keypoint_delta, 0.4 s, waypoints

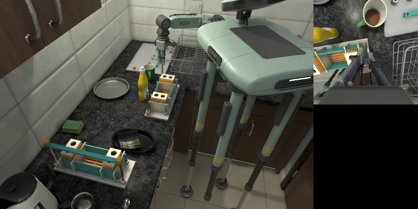R 36 723 1259, 0 100 0, 43 0 90, 10. Base. Camera 907, 0 65 76, 100 0 0

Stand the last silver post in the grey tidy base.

R499507502502500502498500494 B500500500
